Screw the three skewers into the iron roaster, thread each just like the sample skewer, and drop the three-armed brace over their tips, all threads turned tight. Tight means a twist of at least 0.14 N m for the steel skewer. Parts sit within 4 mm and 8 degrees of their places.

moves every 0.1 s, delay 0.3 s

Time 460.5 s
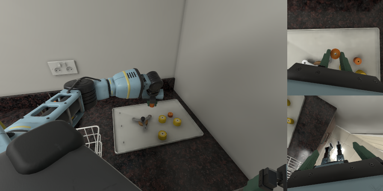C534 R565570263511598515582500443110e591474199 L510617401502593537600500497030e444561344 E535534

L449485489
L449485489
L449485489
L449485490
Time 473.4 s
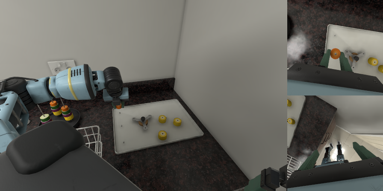C534 R565569263511598516582500443110e592474198 L465605380495593536599500515029e400554327 E535534

L449488490500498500500
L449488490
L449488490e476491460
L449488490
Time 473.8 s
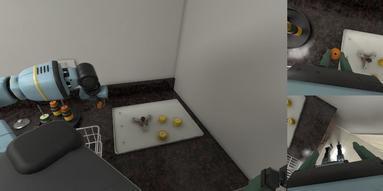C534 R565569263511598516582500443110e592474198 L445600376494593536599500517029e385548311 E535534

L448488491500499500500
L448488491500498501500
L449487490
L449487490500499500500
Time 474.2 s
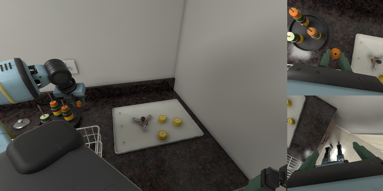C534 R565569263511598516582500443110e592474198 L419594372494593535598500518029e376543293 E535534

L449488490e493499468
L448488491500499500500e495501472
L452491491e497500477
L458495492500499501500e498500482
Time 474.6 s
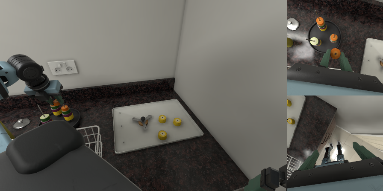C534 R565569263511598516582500443110e592474198 L396589367493593535598500519029e371541277 E535534

L470502495
L484510498500499500500
L494512499
hold
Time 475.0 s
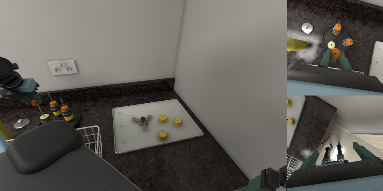C534 R565569263511598516582500443110e592474198 L381587364493593535598500520029e370541269 E535534

hold
hold
hold
L500501500
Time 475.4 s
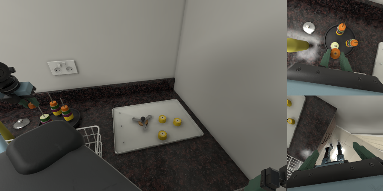C534 R565569263511598516582500443110e592474198 L379590364493593535598500521029e370542268 E535534

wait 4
L500499500
L501498501
L501497501
L500497501
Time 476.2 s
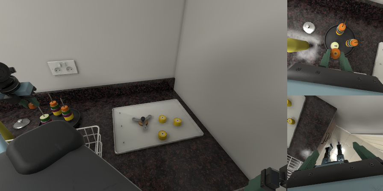C534 R565569263511598516582500443110e592474198 L379590364493593535598500521029e370542268 E535534

L500498500
hold
hold
L500501502
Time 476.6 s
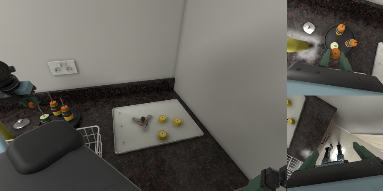C534 R565569263511598516582500443110e592474198 L380589364493593535598500521029e370541269 E535534

L498502510
L496504517
L497508513
L498512506
